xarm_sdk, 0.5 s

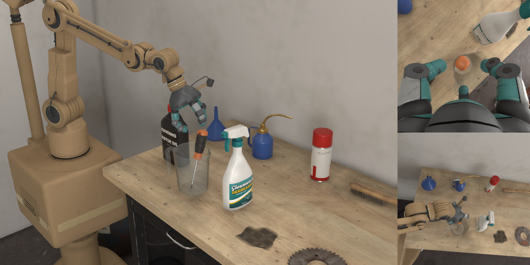R 246 -538 227, 18 -44 -88, -94 -35 -1, 66, tips 0 -44 119, 38 22 120, -38 22 120. Camera -674 -1723 888, 56 71 -42, 78 -63 -4
arm.set_servo_cartesian([245.7, -537.9, 227.0, -179.2, -28.1, -69.7])
arm.set_gripper_position(425)
arm.move_thumb(0.0, -43.9, 119.5)
arm.move_index(37.6, 21.7, 119.7)
arm.move_middle(-37.6, 21.7, 119.7)

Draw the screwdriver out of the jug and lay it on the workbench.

arm.set_servo_cartesian([246.0, -543.9, 200.1, -179.2, -28.1, -69.7])
arm.set_gripper_position(328)
arm.move_thumb(0.0, -37.3, 118.5)
arm.move_index(31.1, 17.7, 118.7)
arm.move_middle(-31.1, 17.7, 118.7)
